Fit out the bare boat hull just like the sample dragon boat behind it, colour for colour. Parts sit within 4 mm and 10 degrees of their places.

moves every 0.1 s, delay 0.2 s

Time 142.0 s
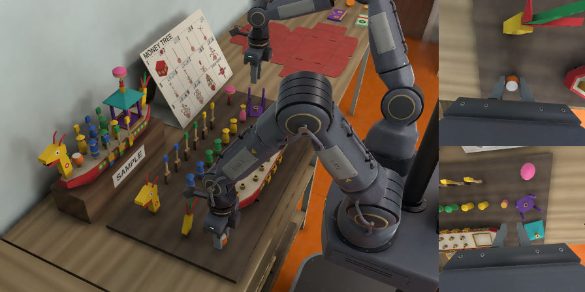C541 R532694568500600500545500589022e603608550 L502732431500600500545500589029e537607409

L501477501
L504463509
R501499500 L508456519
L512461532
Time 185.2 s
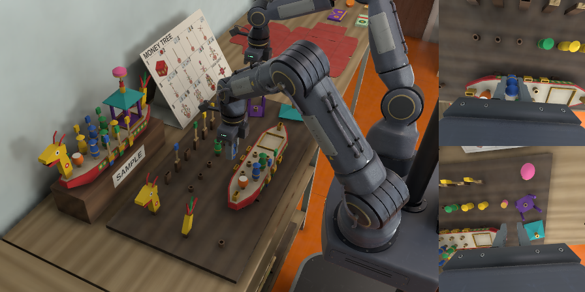C541 R532694568500600500545500589022e603608550 L512714496500600500545500589022e540609440

L517502500
L507501500
hold
hold
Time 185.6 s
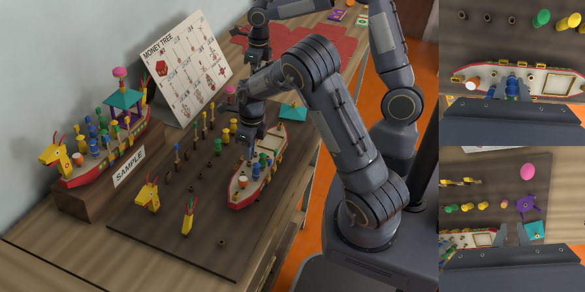C541 R532694568500600500545500589022e603608550 L523716496500600500545500589022e545606441

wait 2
L500500499
L501502499
L501504500
L501504500e495503501
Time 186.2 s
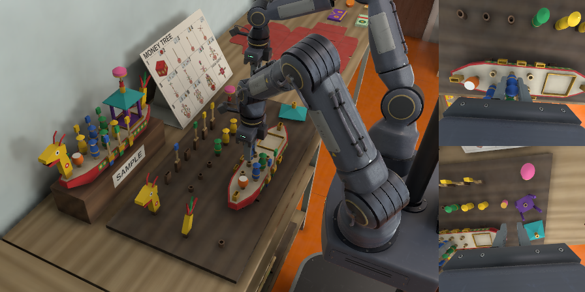C541 R532694568500600500545500589022e603608550 L523716497500600500545500589022e545606441

L501504499
L501503498
L500503499
L500504499
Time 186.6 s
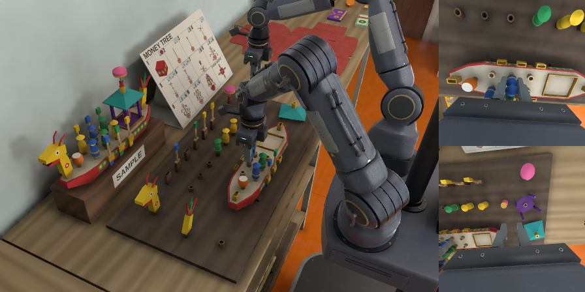C541 R532694568500600500545500589022e603608550 L524718497501600500545500589022e544607442

L500504499
L501503499
L501502499
hold
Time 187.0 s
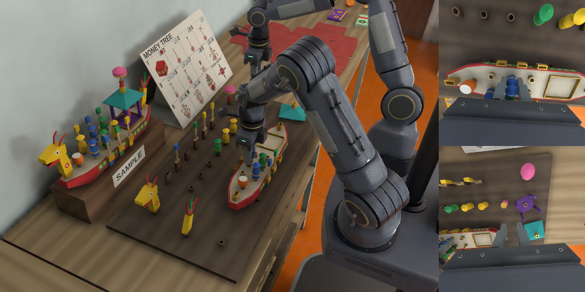C541 R532694568500600500545500589022e603608550 L524720497500600500545500589022e543607442

hold
hold
L501500499500500500510
L500500499500500500509
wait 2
L501499500
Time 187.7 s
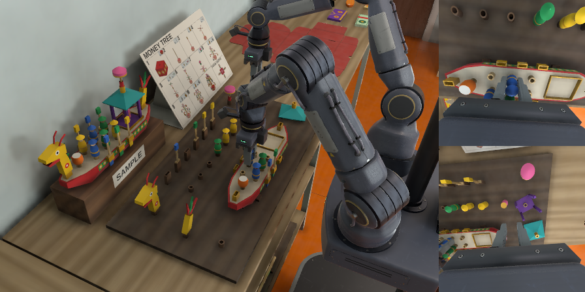C541 R532694568500600500545500589022e603608550 L524720497500600500545500589022e543608443

hold
L501495499
L501488499
L501478499
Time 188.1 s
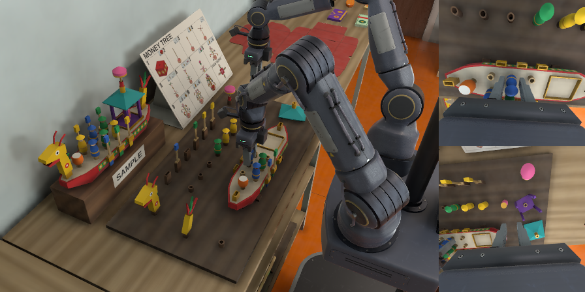C541 R532694568500600500545500589022e603608550 L524720497501600500545500589031e543608443

L500467499
L494465500
L483470502
L469482503500500500495
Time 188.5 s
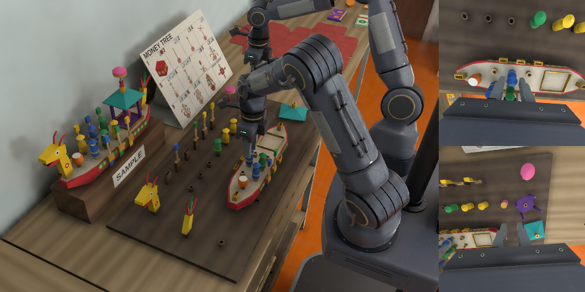C541 R532694568500600500545500589022e603608550 L523710497500600500545500589031e545605439

L455491505
L447499505500500500491
L444503505
L446505505
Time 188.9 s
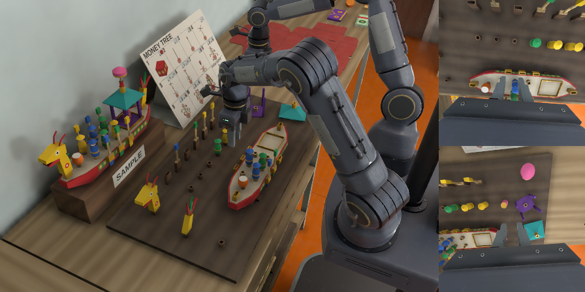C541 R532694568500600500545500589022e603608550 L508703499501600500545500589022e543606437

L445507506
L446508506
L448509506
L456507504
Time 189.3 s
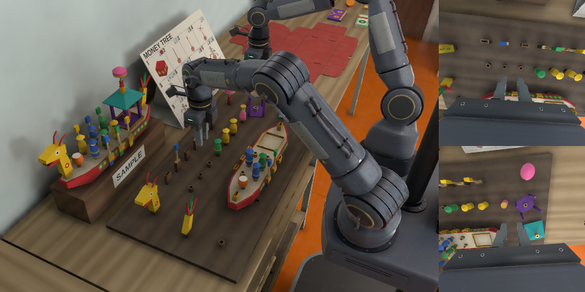C541 R532694568500600500545500589022e603608550 L485706502501600500545500589022e532616444

L471505502
L485502501
L495500500
hold
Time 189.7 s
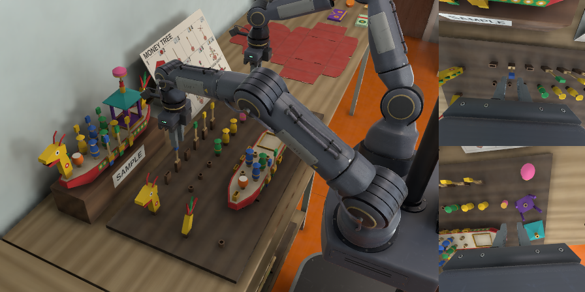C541 R532694568500600500545500589022e604608550 L469708503501600500545499589022e523629450

L501499499500500501500
hold
hold
L501508500
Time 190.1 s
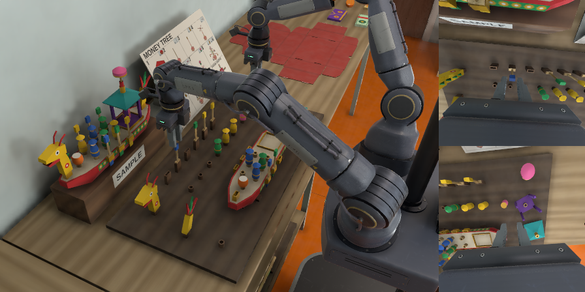C541 R532694568500600500545500589022e604608550 L468708504500600500545500589022e523630450

L501516500
L501518499
L501511499
L501505499
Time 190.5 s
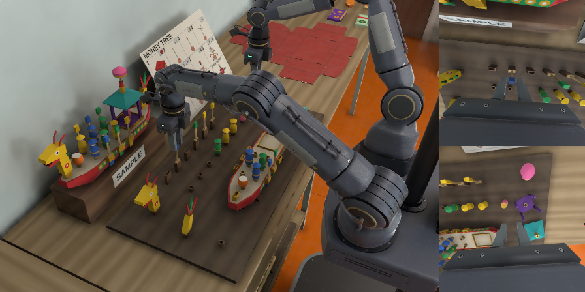C541 R532694568500600500545500589022e603608550 L468713504500600500545500589022e522631451

hold
hold
L501499499500500500488
hold
hold
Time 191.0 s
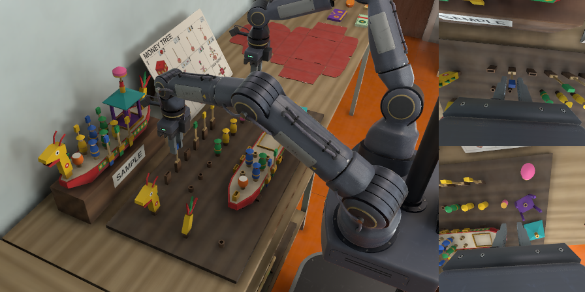C541 R532694568500600500545500589022e604608550 L468715504500600500545500589022e522632451

hold
L501498499
L501493499
L501487499
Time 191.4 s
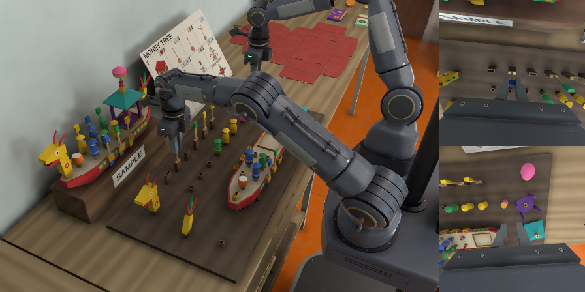C541 R532694568500600500545500589022e604608550 L468715504500600500545500589013e522632451

L501476500
L503469499
L513471500
L526478500
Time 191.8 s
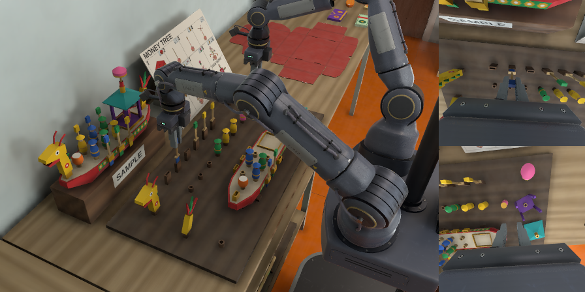C541 R532694568500600500545500589022e604608550 L469708504500600500545500589013e523630450

L539488501
L547495501
L551499501
L552499501500500499500
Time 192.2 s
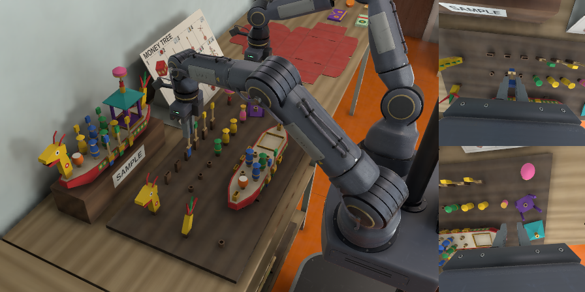C541 R532694568500600500545500589022e604608550 L481701504500600500545500589013e529621447

L553500501
L551500501
L550501501
L546501501
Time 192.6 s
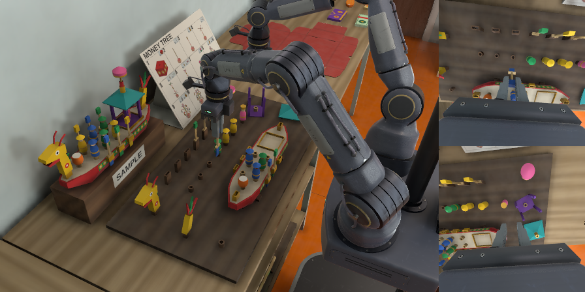C541 R532694568500600500545500589022e603608550 L502701505500600500545500589013e538611443

L533502500
L518502500e501498497
L506501499e496501498
L502500499500500499500e498501499
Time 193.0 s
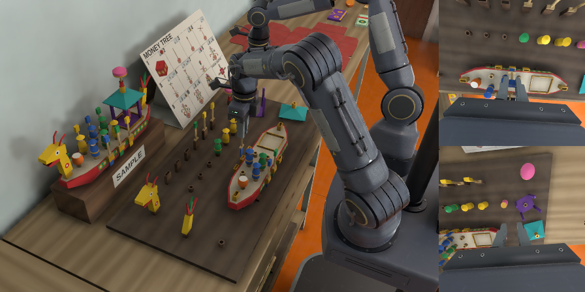C541 R532694568500600500545500589022e603608550 L519702505500600500545500589013e546605442

hold
hold
hold
L500500499
L500502499
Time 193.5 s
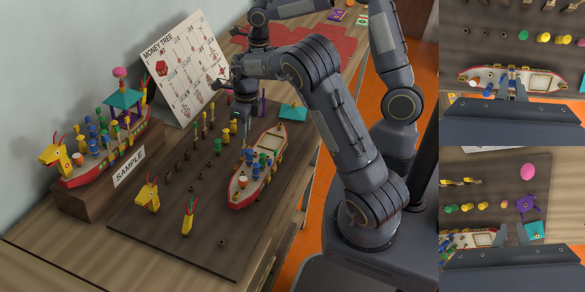C541 R532694568500600500545500589022e603608550 L519702505501600500545500589013e545606441

L500503498
L501504498
L501505499
L501506499
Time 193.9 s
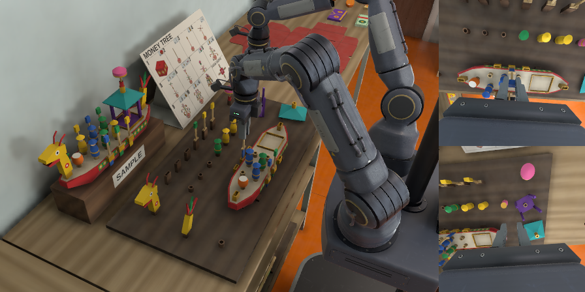C541 R532694568500600500545500589022e603608550 L519703505501600500545500589013e545606441

L501506499
L501505499
L500505499
L500505499
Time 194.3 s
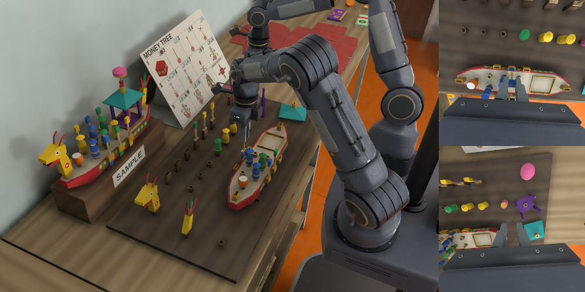C541 R532694568500600500545500589022e603608550 L519706505501600500545500589013e544607442

L501505499
L501505499
L501505499
L500505499
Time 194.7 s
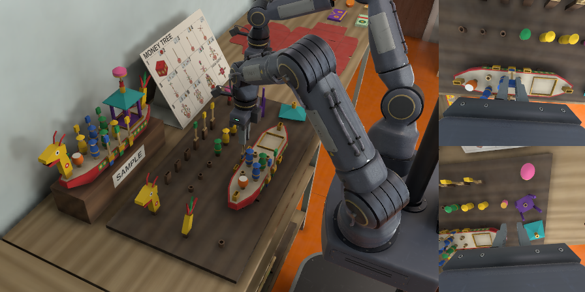C541 R532694568500600500545500589022e603608550 L519708505501600500545500589013e544607443

L501505499
L501505499
L501505499
L500504499
